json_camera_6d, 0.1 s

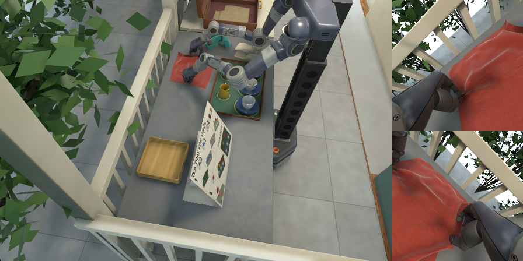R -2 -522 1891, 0 57 82, -100 1 -1, 22, tips 15 21 124, 15 72 125, 6 43 74, -10 41 66, -21 39 59. L -46 -320 1754, 1 57 82, 98 15 -11, 0, tips 15 -40 124, 16 -55 125, 6 -45 63, -10 -43 56, -22 -42 51. Base. Camera 1270, 0 -57 -82
{"right": {"position": [-0.002, -0.522, 1.891], "rotation": [0.011, 0.818, -0.574, -1.000, 0.009, -0.006], "gripper": 0.022, "thumb": [0.015, 0.021, 0.124], "index": [0.015, 0.072, 0.125], "middle": [0.006, 0.043, 0.074], "ring": [-0.010, 0.041, 0.066], "little": [-0.021, 0.039, 0.059]}, "left": {"position": [-0.046, -0.320, 1.754], "rotation": [0.191, -0.806, 0.560, 0.981, 0.154, -0.114], "gripper": 0.000, "thumb": [0.015, -0.040, 0.124], "index": [0.016, -0.055, 0.125], "middle": [0.006, -0.045, 0.063], "ring": [-0.010, -0.043, 0.056], "little": [-0.022, -0.042, 0.051]}, "base": [0.000, 0.000, 0.000]}

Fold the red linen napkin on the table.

{"right": {"position": [-0.002, -0.520, 1.894], "rotation": [0.010, 0.818, -0.575, -1.000, 0.008, -0.006], "gripper": 0.022, "thumb": [0.015, 0.021, 0.124], "index": [0.014, 0.073, 0.125], "middle": [0.006, 0.043, 0.074], "ring": [-0.010, 0.041, 0.065], "little": [-0.021, 0.039, 0.059]}, "left": {"position": [-0.046, -0.319, 1.755], "rotation": [0.191, -0.806, 0.560, 0.981, 0.153, -0.115], "gripper": 0.000, "thumb": [0.016, -0.048, 0.121], "index": [0.017, -0.049, 0.122], "middle": [0.006, -0.044, 0.063], "ring": [-0.010, -0.043, 0.056], "little": [-0.021, -0.042, 0.051]}, "base": [0.000, 0.000, 0.000]}
